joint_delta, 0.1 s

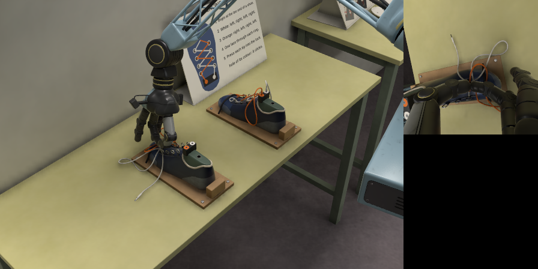R joints 23 70 29 81 -13 43 29, 792 26 77, -10 34 -93, 86 -44 -26, 0, tips 0 -12 158, 30 94 176, 0 8 160, -30 95 176. Torso joints 693. Base. Camera 60 969 1087, 41 -66 -63, -86 -52 -2

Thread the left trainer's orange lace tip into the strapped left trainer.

R504499499505499497497500t500517488i500500500m500474481r500500500 B500500500
